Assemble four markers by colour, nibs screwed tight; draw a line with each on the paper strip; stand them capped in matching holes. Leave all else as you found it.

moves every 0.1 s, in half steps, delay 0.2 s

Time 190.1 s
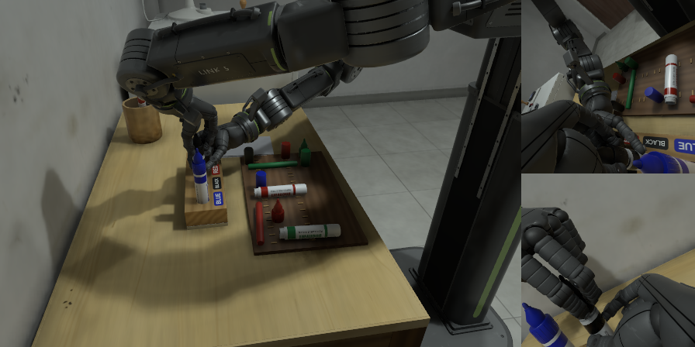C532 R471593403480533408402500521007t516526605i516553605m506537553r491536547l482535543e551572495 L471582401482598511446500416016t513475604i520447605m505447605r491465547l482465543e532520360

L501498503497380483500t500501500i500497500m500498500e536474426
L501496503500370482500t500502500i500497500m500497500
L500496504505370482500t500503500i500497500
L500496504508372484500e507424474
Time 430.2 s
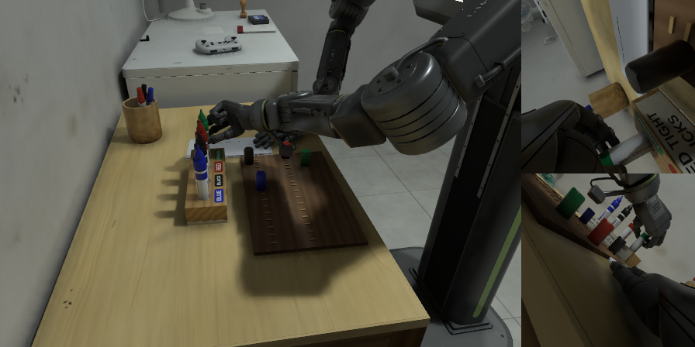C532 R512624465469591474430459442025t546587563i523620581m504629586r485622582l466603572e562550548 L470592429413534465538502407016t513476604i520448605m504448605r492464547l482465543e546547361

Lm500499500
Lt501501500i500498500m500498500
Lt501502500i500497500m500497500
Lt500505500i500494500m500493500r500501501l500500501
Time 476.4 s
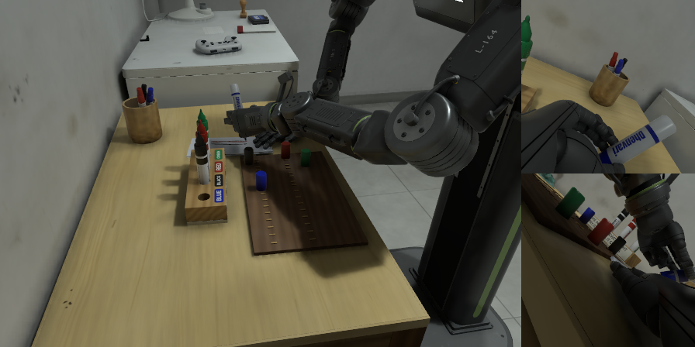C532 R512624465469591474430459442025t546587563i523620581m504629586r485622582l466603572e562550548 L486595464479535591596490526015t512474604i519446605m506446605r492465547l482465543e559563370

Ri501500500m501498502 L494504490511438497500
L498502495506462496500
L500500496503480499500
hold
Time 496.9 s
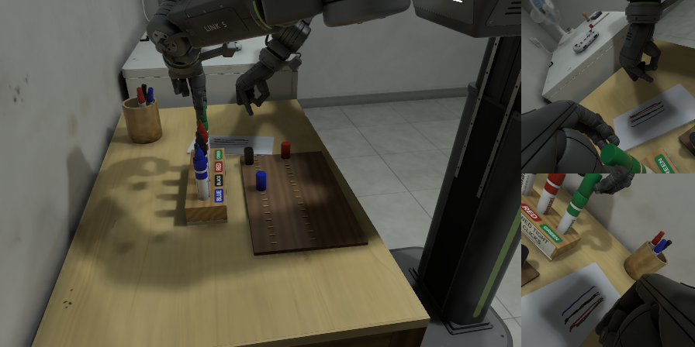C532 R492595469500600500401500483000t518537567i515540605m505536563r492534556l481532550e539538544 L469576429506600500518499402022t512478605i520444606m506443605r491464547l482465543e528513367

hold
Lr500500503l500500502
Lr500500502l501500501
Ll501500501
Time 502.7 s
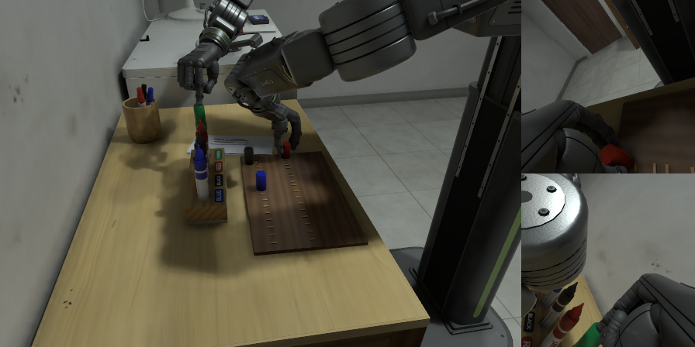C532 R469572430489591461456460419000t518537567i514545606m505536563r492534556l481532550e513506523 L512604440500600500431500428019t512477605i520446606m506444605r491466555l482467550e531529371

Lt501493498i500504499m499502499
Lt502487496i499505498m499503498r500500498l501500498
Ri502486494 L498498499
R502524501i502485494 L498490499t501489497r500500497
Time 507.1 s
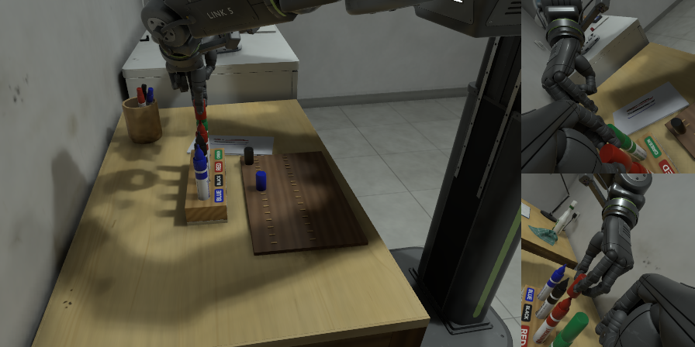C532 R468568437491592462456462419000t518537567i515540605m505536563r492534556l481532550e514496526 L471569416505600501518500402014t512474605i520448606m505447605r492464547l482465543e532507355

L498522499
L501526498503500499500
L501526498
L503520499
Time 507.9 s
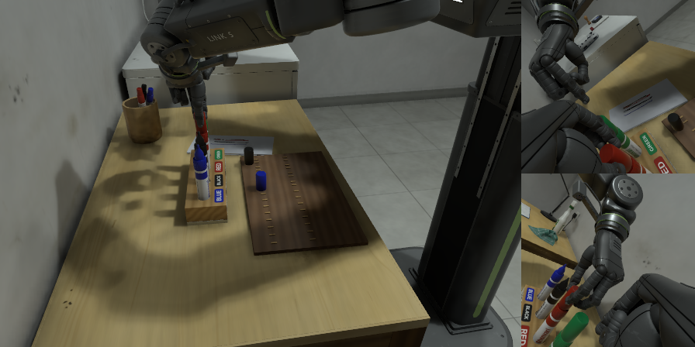C532 R468568437491592462456462419000t518537567i515540605m505536563r492534556l481532550e514496526 L471575416507600503518502402014t512474605i520448606m505447605r492464547l482465543e532512357

Lt502492498i499506498m500503499
Lt501497500i500502500m500501500
Lt500501500i500499500m500499500
Lt500501500i500498500
Lt500501500i500498500m500498500
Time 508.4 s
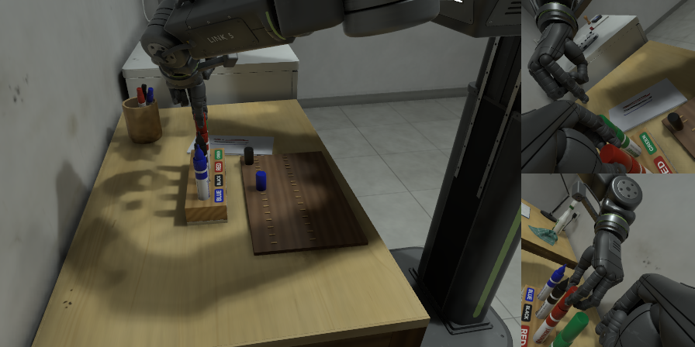C532 R468568437491592462455462419000t518537567i515540605m505536563r492534556l481532550e514496526 L471576416507600503518501402015t512475605i521448606m505446605r492464547l482465543e532513357

Lt500502500i500498500m500497500
Lt500505500i500494500m500494500r500500501l500500501
Lt500506499i499493499m500494499r500502503l501502502
Lm500497500r500501505l500501503
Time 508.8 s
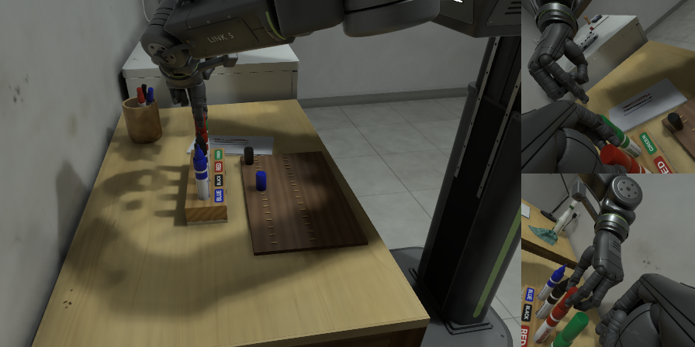C532 R468568437491592462456462419000t518537567i515540605m505536563r492534556l481532550e514496526 L471576416507600503518501402020t512477605i521445606m505443605r492464547l482465543e532513357

Lr500501503
Lt501501500r500500502l500501505
L503490499r500500502
L504478500i500501500
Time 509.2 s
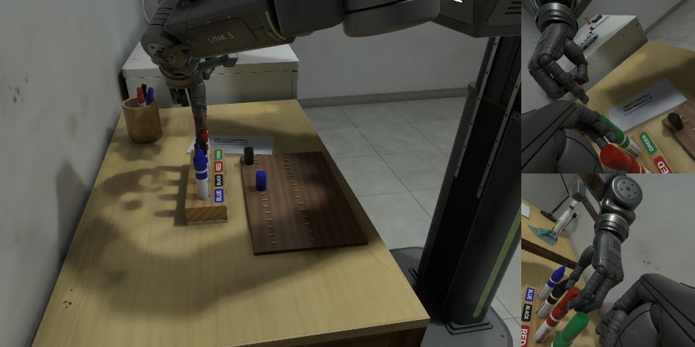C532 R468568437491592462456462419000t518537567i515540605m505536563r492534556l481532550e514496526 L471576416507600503518501402031t512482604i520439605m505439605r492466551l482466546e532513357

L513464500r500500502
R504498497 L529462504r500500502e507470477
R506498485 L555484506e514476464
R507496468 L576514510l500500501e522488457
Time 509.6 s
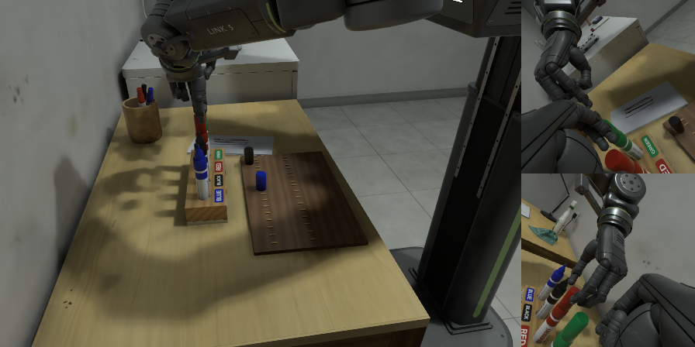C532 R467568437491592462456462419000t518537567i515540605m505536563r492534556l481532550e514496526 L471572416506600503518501402031t513483605i520440605m505439605r492466554l482468549e532511356

R511496443 L589554510r500500501e522510462
R512496423 L591580511
R514500415 L580592510
R513504417 L563588508
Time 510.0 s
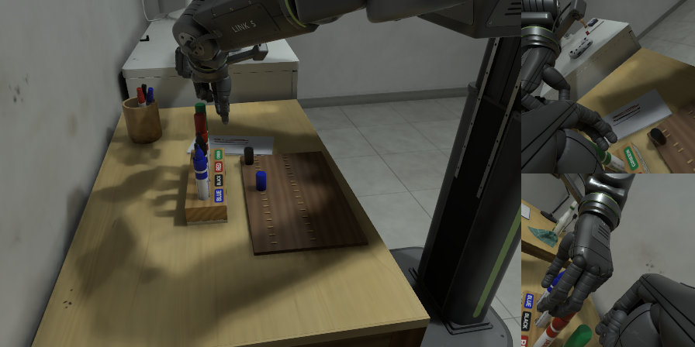C532 R469567431491592462456462419000t518537567i515540605m505536563r492534556l481532550e513498524 L483575418506600502518501402030t513483605i520440605m505439605r492466555l482468550e535508349

R511508438 L542570506
R509508460 L525548504
R506506480 L513526502
hold
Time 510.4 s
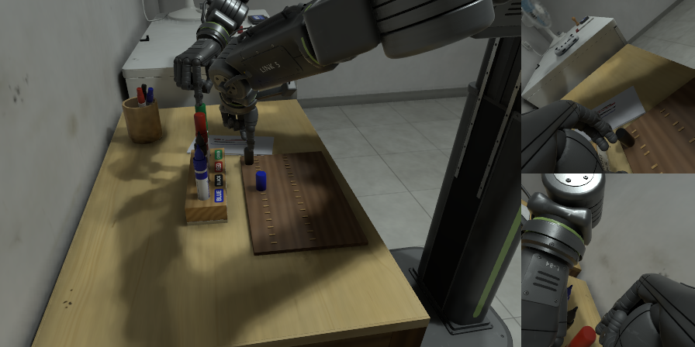C532 R470568419491592463456463419000t518537567i515540605m505536563r492534556l481532550e510505517 L493590419507600503518502402030t513483605i520440605m505439605r492466556l482468550e538514346

hold
hold
hold
hold
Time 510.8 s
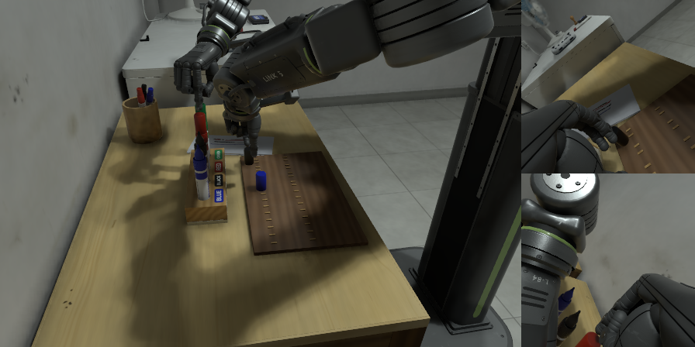C532 R470569417491592462455462419000t518537567i515540605m505536563r492534556l481532550e510507515 L494592419507600503518502402030t513483605i520440605m505439605r492466555l482468550e539516346

hold
R502498501
R501498503
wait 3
R504502500
R504506502
R504512502
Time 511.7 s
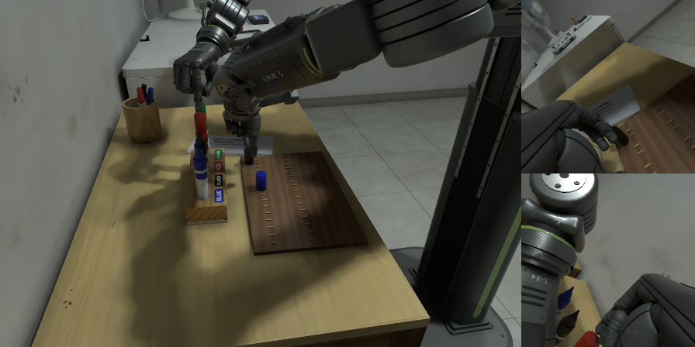C532 R470569417491592462455462419000t518537567i515540605m505536563r492534556l481532550e510507516 L494592419507600503518502402030t513483605i520440605m505439605r492466556l482468550e539516346

R504516502
R502520501
R502522501
R502524501
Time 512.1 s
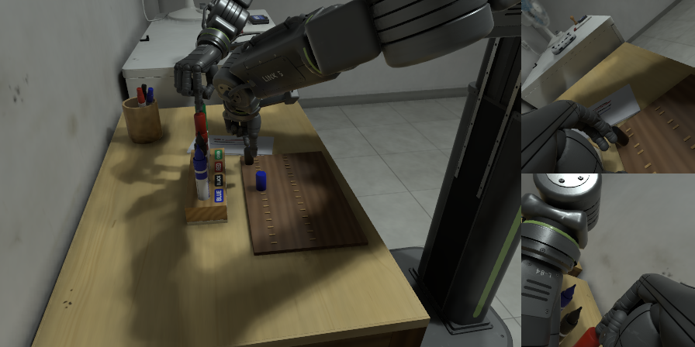C532 R470571417491592462455462419000t518537567i515540605m505536563r492534556l481532550e510508516 L494592419507600503518502402030t513483605i520440605m505439605r492466555l482468550e539516346

R502528501
R502530501i500496499
R502532501
hold
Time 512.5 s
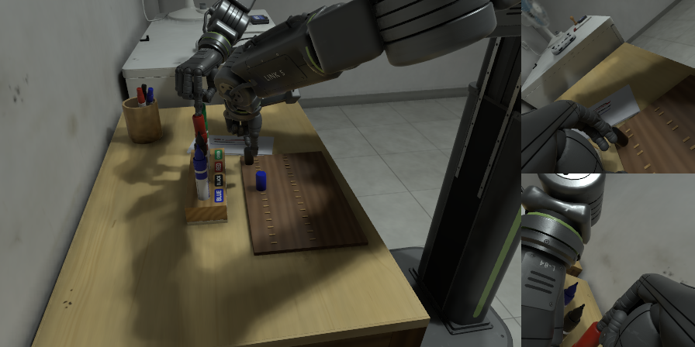C532 R470572417490592462456461419000t518537567i514545606m505536563r492534556l481532550e511510516 L494592419506600503518502402030t513483605i520440605m505439605r492466556l482468550e538516346

hold
Ri501490497
Ri501492498
Ri501490497
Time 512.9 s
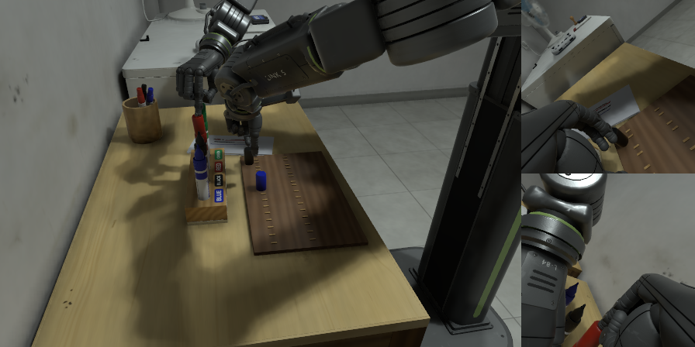C532 R471572418490591461456460419000t518537567i513547606m505536563r492534556l481532550e511512516 L495592420506600503518501402030t513483605i520440605m505439605r492466555l482468550e538517347

Ri502489497
R500524500i502488496 L496498507500506500500
R500514500i502488496 L494496524498514504500
R492500498i502488496 L491496547499528506500
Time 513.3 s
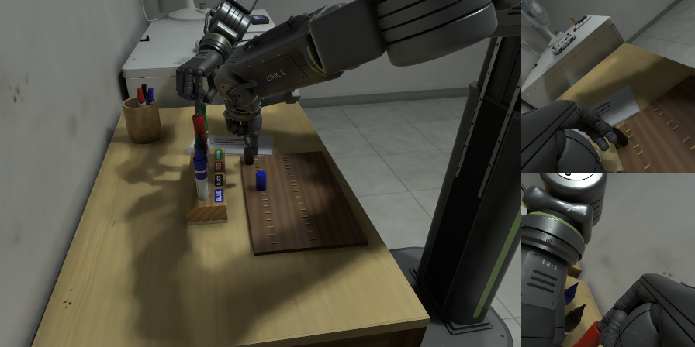C532 R471572417490591460456460419000t518537567i514545606m505536563r492534556l481532550e511512516 L495592420506600503518502402030t513483605i520440605m505439605r492466556l482468550e538517347

R481480497i502489496 L488496568497540510500e467510564
R461472493i501492497 L489498573499544511500e464512574
R437470490 L493500562500536509500
R432476488i499503501 L500500540499524506500
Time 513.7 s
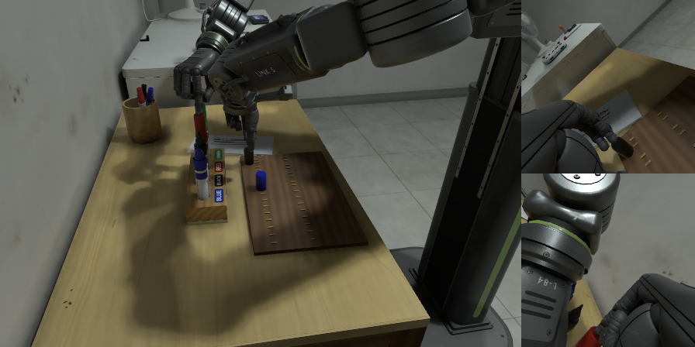C532 R469572417491592462456462419000t518537567i515536603m505536563r492534556l481532550e510508514 L493592426504600501504501400030t513483605i520440605m505439605r492466555l482468550e535518352

R440486490i499505502 L503500520
R459492492i499503501 L504500506
R479498496i500503501
hold
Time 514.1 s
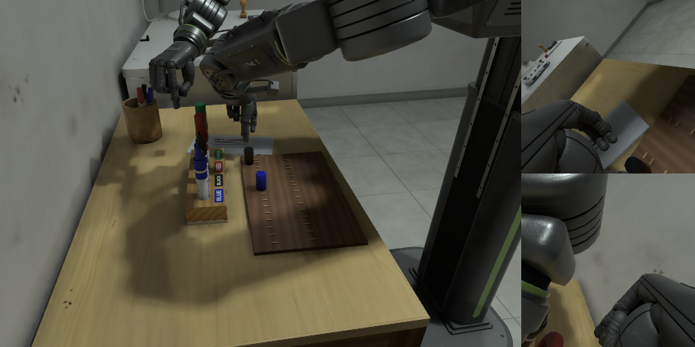C532 R458568415491592462456462419000t518537567i515537604m505536563r492534556l481532550e507496503 L491592434500600500487500401030t513483605i520440605m505439605r492466556l482468550e532519361

hold
R502500501
hold
hold
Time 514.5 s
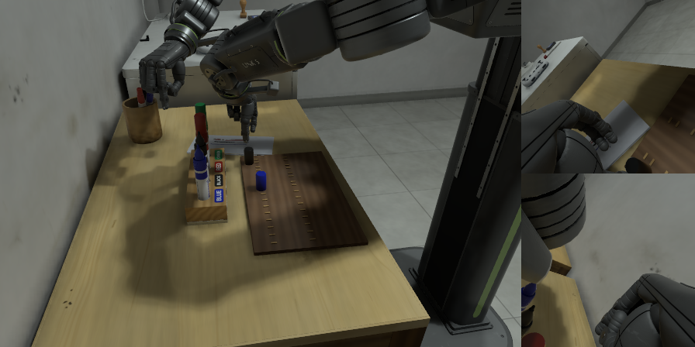C532 R455568415491592462456462419000t518537567i515540605m505536563r492534556l481532550e507495499 L491592434500600500487500401030t513483605i520440605m505439605r492466556l482468550e531519361

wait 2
L503514499500502500500
L501528498
L501548498
L501558498500502500500
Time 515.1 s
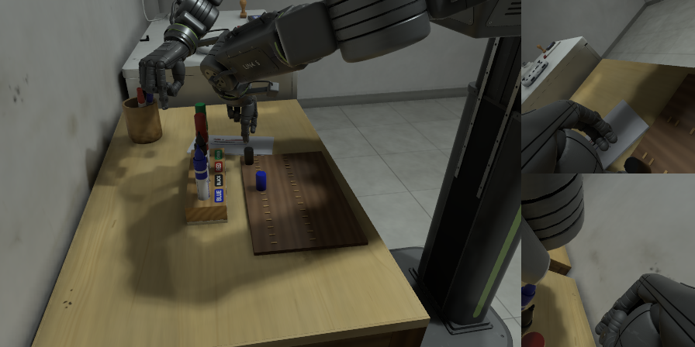C532 R455568415491592462456462419000t518537567i515540605m505536563r492534556l481532550e507495499 L491593434500600500486500401030t513483605i520440605m505439605r492466556l482468550e532520361

L503554499
L503540499
hold
L503508499
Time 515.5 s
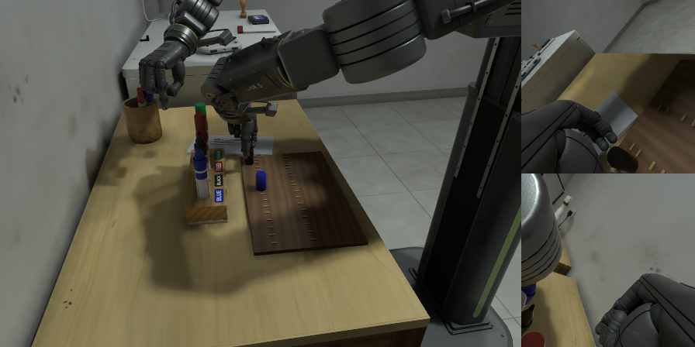C532 R455568415491592462456462419000t518537567i515540605m505536563r492534556l481532550e507495499 L491602434500600500485500401030t513483605i520440605m505439605r492466556l482468550e532526364

hold
hold
hold
Lt500497500i500502500m500503500
Lt500495500i500504500m500505500
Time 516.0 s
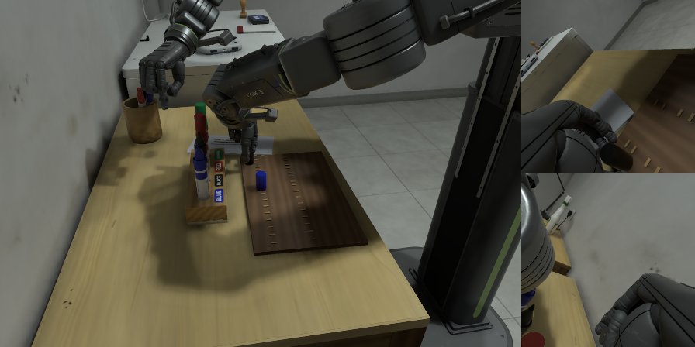C532 R455568415491592462456462419000t518537567i515540605m505536563r492534556l481532550e507495499 L491604434500600500485500401030t513483605i520440605m505439605r492466556l482468550e533528365

Lt500495500i500504500m500505500
Lt500495500i500504500m500505500
Lt500496500i500504500m500505500
Lt500496500i500504500m500505500
Li500504500m500506500
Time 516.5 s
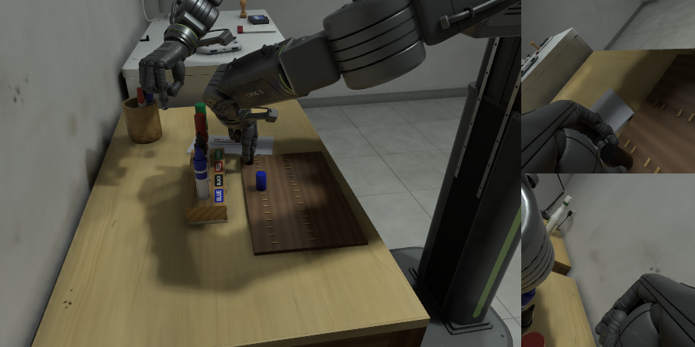C532 R455568415491592462456462419000t518537567i515540605m505536563r492534556l481532550e507495499 L491604434500600500485500401020t513477605i520444605m505445605r492466556l482468550e533528365

Lt500498499i500501500m500501499
Lt500493498i500501499m500502498r500500499l501499499
Lt501489497i499503499m500503498r500500497l501500498
L502498501m500504498l501500498
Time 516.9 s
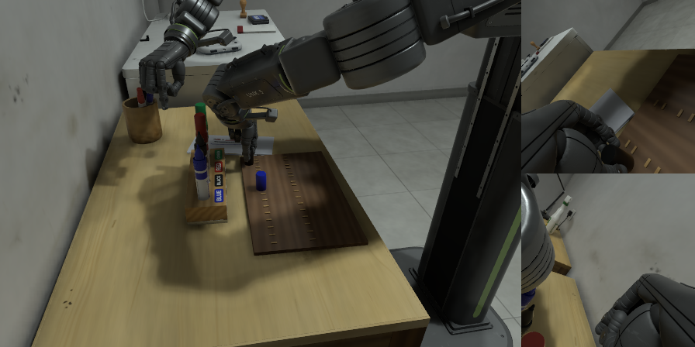C532 R455568415491592462456462419000t518537567i515540605m505536563r492534556l481532550e507495499 L491604434500600500485500401016t513476605i520447605m505449606r492466556l482468550e533528365

L504490502m500505498l501500498
L503476499t500492498i500505499r500500498l501500498
L502452492500494500500r500500498l500500498e494464481
L496430482500486500500r500500498l500500498
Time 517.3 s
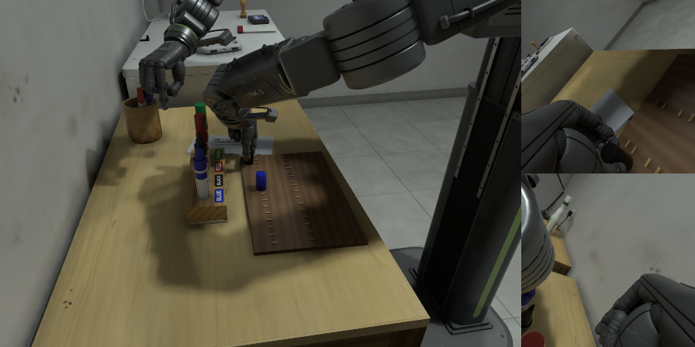C532 R455568415491592462456462419000t518537567i515540605m505536563r492534556l481532550e507495499 L491604434500600500485500401014t513474604i520446605m505448605r492466553l483467548e533528365

L489408465500472500500
L480394447500458500500i499504499r500500498l500500498
L468390430500442500500e519410427
L456392419500432500500e527404430
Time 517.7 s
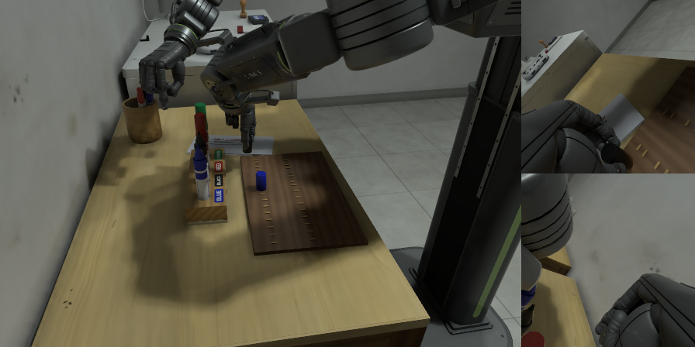C532 R455568415491592462456462419000t518537567i515540605m505536563r492534556l481532550e507495499 L490594431500600500492500400014t513474604i520447605m505448605r492466551l483467546e533520359

L446402412500426500500r500499498l500499499e528408440
L442414412502424501500e528418454
L443436419500430500500e522434471
L446458430500442500500e514448487
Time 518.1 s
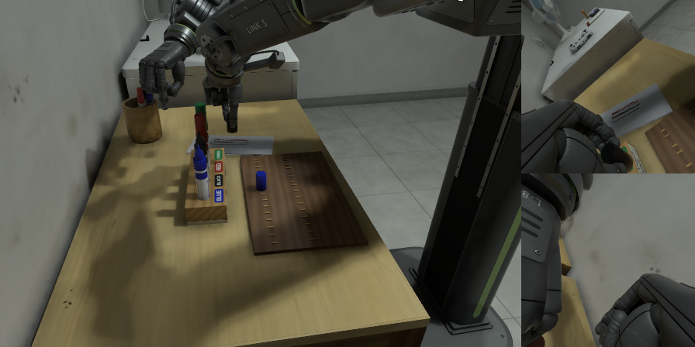C532 R455568415491592462456462419000t518537567i515540605m505536563r492534556l481532550e507495499 L483576418500600500529500404014t513474604i520447605m505448605r492466549l482467544e537504347

L458480450500460500500e504476497
L472494468500476500500t501491498r499499499l500499499e499492502
L486502484
hold
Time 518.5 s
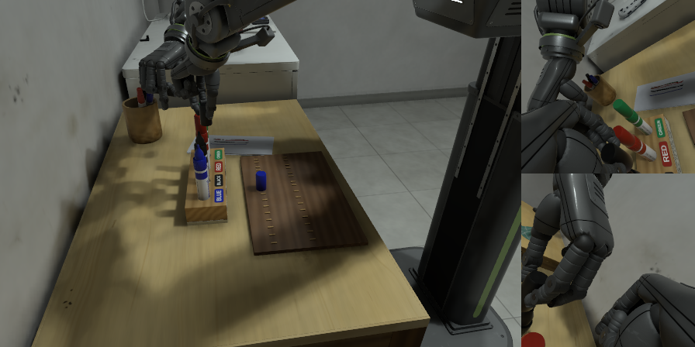C532 R455568415491592462456462419000t518537567i515540605m505536563r492534556l481532550e507495499 L474567406500600500561500421014t513474604i520447605m505448605r492465548l482466544e540494343

hold
hold
hold
hold
L503498504
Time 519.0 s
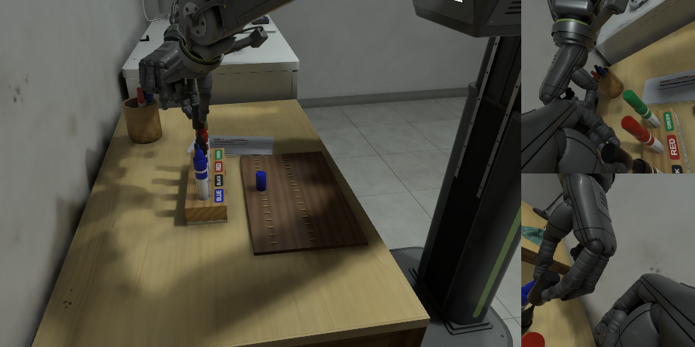C532 R455568415491592462456462419000t518537567i515540605m505536563r492534556l481532550e507495499 L472568404500600500565500424014t513474605i520447605m505448605r491465547l482465543e540494343

hold
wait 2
L502502501501500498500
L502508501503500495500
L499518502504500493500
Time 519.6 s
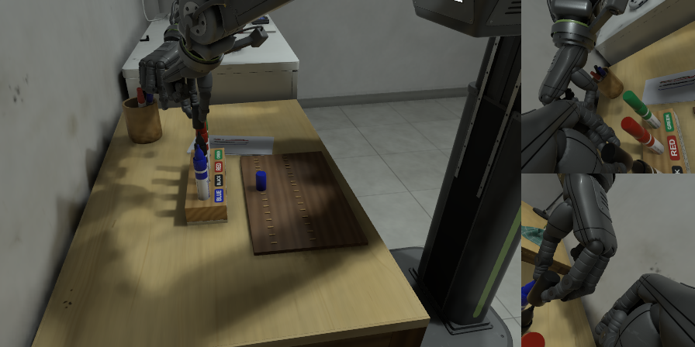C532 R455568415491592462456462419000t518537567i515540605m505536563r492534556l481532550e507495499 L472568404500600500565500424014t513474605i520447605m505448605r491465547l482465543e539494343

L499528502505500491500
L500532500
L502532501
L502524501
